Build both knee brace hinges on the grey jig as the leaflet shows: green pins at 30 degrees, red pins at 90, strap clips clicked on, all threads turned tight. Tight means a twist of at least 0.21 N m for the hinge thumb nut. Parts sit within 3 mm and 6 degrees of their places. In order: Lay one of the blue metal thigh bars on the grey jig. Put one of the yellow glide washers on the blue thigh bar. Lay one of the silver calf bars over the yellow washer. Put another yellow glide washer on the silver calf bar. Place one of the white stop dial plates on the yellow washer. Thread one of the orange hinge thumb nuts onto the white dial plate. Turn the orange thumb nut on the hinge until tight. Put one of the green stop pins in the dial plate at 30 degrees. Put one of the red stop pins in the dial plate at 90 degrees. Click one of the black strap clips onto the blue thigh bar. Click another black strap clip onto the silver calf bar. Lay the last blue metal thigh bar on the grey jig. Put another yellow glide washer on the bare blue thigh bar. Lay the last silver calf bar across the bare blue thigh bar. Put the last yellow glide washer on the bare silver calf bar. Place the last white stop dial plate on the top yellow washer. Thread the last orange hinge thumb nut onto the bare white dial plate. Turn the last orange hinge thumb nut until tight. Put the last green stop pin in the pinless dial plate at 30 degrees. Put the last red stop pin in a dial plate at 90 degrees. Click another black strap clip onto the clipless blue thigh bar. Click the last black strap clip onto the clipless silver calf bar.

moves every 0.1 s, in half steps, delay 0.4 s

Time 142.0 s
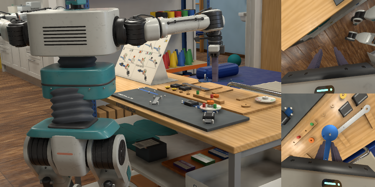C514 R577617751501600500511500599023e566540677 L397598780500600500515500401050e331538746

R416500511500418500500e492490524
R413498511500418500500
R413498511499418501500
R414500512500418503500
R416500511501418501500
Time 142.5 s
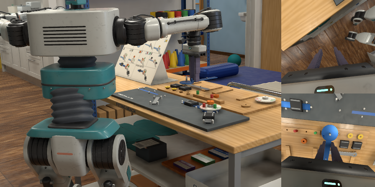C514 R553617754500600500437500577023e565539681 L397598780500600500515500401050e331538746

R415500510500418500500
R414500512499420501500e476496545
R420500513500424503500e473492545
R429504507501432501500
R447516504500450500500
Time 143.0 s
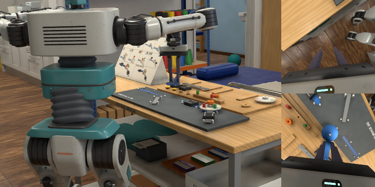C514 R529617756501600500400501508023e561539691 L397598780500600500515500401050e331538746

R467530505500468500500
R484538503501484501500
R496536501
R500526500
R501518499
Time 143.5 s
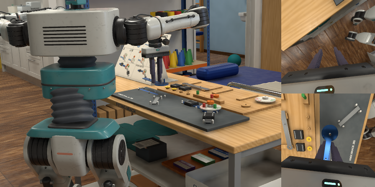C514 R510620759501600500414500449023e555539701 L397598780500600500515500401050e331538746

R500510500500500500500
hold
hold
hold
hold
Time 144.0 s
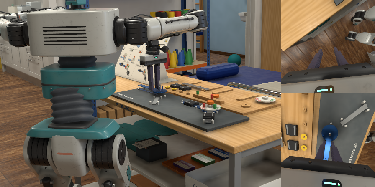C514 R509628759500600500416500445023e554542702 L397598780500600500515500401050e331538746

R500500500
R500504500
R500508500
R500510500
R500508500
R500508500
R500508500
R500510500
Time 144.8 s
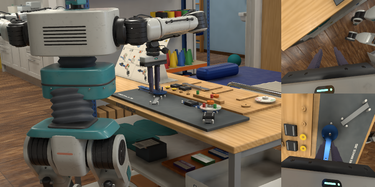C514 R509629759500600500416500445023e554543702 L397598780500600500515500401050e331538746

R500510500497500500510
R500506500497500500507
R500500500500500500500
hold
hold
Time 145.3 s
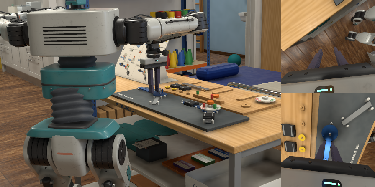C514 R509631759499600501416500445023e554544702 L397598780500600500515500401050e331538746

hold
hold
hold
R500486500
R500470500
